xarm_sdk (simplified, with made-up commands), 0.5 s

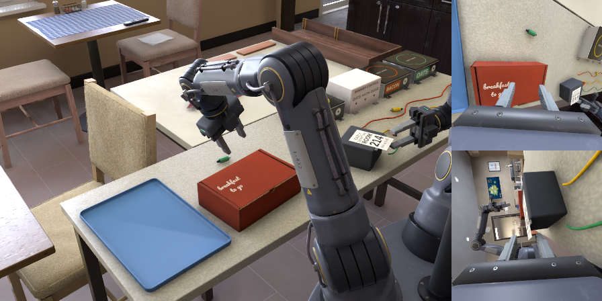R 331 -338 81, 25 96 -14, -3 -13 -99, 40. L 511 107 165, 3 -44 -90, 7 -90 44, 49. Base. Camera -290 736 776, 68 -51 -53, -62 -79 -3
right.set_servo_cartesian([331.2, -338.0, 81.5, -97.8, 0.0, -14.4])
right.set_gripper_position(312)
left.set_servo_cartesian([510.9, 107.0, 165.1, 154.0, 0.0, 4.4])
left.set_gripper_position(379)
base.move(0.0, 0.0, 0.0)

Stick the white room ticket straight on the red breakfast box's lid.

right.set_servo_cartesian([335.9, -326.3, 81.7, -98.0, -0.1, -13.8])
left.set_servo_cartesian([511.3, 106.8, 166.0, 154.0, 0.0, 4.4])
left.set_gripper_position(0)
base.move(0.1, 0.0, 0.0)
